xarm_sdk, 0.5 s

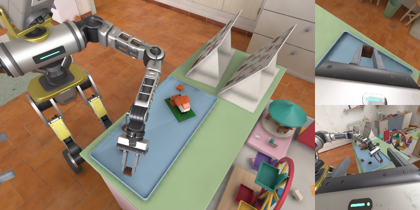R 456 -239 343, 10 98 -17, 99 -10 3, 110. L 564 10 62, 38 -58 -72, -84 -54 0, 30. Base. Camera 856 -93 774, -49 42 -76, 65 76 0
right.set_servo_cartesian([456.0, -238.9, 342.6, 170.1, -80.4, 93.9])
right.set_gripper_position(850)
left.set_servo_cartesian([563.7, 10.0, 62.0, -179.9, -44.1, -57.3])
left.set_gripper_position(233)
base.move(0.0, 0.0, 0.0)

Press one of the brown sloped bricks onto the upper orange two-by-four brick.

right.set_servo_cartesian([456.0, -238.6, 342.6, 170.2, -80.3, 93.8])
left.set_servo_cartesian([551.6, 73.9, 90.6, -179.9, -44.1, -36.1])
left.set_gripper_position(0)
